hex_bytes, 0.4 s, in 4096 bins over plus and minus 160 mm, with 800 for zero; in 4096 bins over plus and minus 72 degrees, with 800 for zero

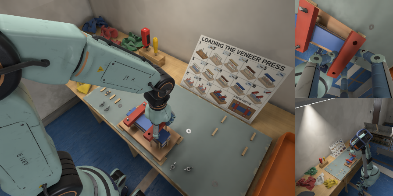R 4 569 296, 0 100 -1, 73 -1 -68, 50, tips 0 -25 148, 31 19 146, -31 20 147. Base. Camera 741, -6 79 61, 100 7 0

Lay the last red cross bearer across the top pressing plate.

8067F8841800800800C17800800800800800800800800800800800800
